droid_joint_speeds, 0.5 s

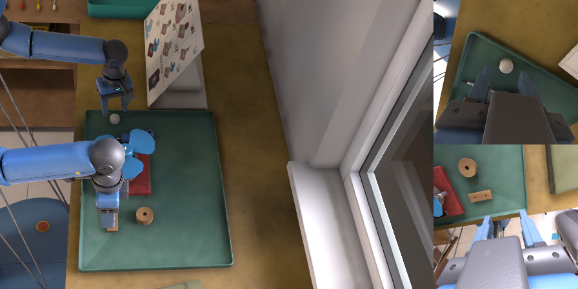R joints 4 -16 121 0 -105 -4, 329 -233 177, 0 0 -100, 0 -100 0, 49. L joints -2 -14 98 0 -85 110, 341 208 62, -1 0 -100, 95 31 -1, 51. Torso joints 828. Base. Camera 353 -1001 1399, 16 62 -77, 99 -10 13

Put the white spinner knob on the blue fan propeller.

[0.00, 0.00, 0.00, 0.00, 0.00, 0.00, 0.47, -0.01, 0.06, -0.30, 0.00, 0.24, 0.01, 0.46, 0.000, 0.000, 0.000, 0.000]
